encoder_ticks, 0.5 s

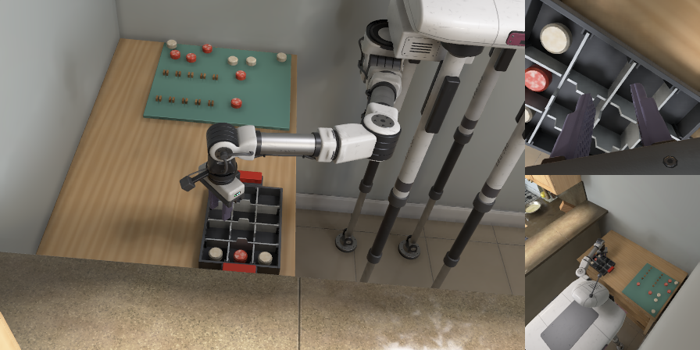R joints -86 98 87 76 83 95 -35, 650 446 92, 0 1 -100, 70 -71 -1, 35. Torso joints 597. Base. Camera 602 1287 1140, -4 -68 -74, -100 -3 8
1073,3167,3040,2913,2994,3125,1646,35,597,0,0,2048

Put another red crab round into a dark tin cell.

1047,3177,3022,3177,2961,3103,1407,42,597,0,0,2048
